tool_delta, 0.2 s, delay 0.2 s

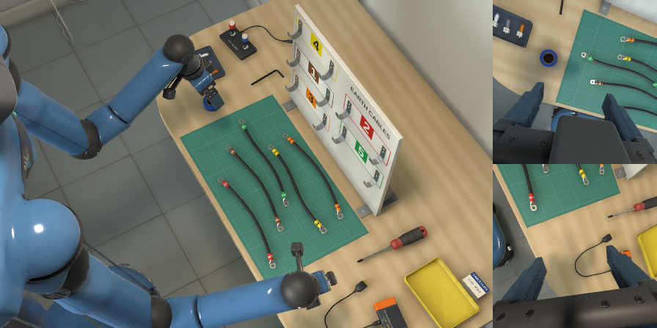R 119 1628 610, 18 91 37, 92 -29 26, 94. L -137 1586 1146, 24 96 14, 59 -3 -81, 94. Base. Camera 2544, -2 86 50, 100 2 0

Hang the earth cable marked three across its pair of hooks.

R499502502500500500500 L502501502500500500500 B543484547
